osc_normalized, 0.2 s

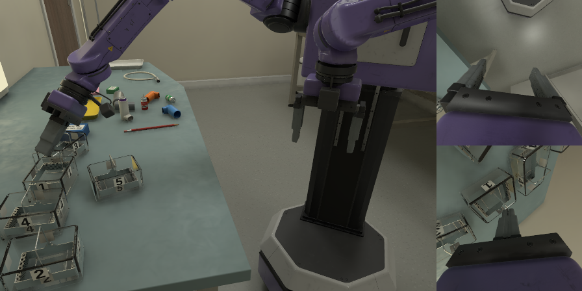R 620 -610 102, 66 -16 -73, 72 42 56, 1. L 420 -61 146, 0 0 -100, 0 100 0, 94. Camera 1010 -24 431, -80 -36 -47, -41 91 0

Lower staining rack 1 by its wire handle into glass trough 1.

[-0.001, -0.003, -0.049, 0.000, 0.000, 0.000, 1.00, 0.000, 0.000, 0.000, 0.000, 0.000, 0.000, -1.00]
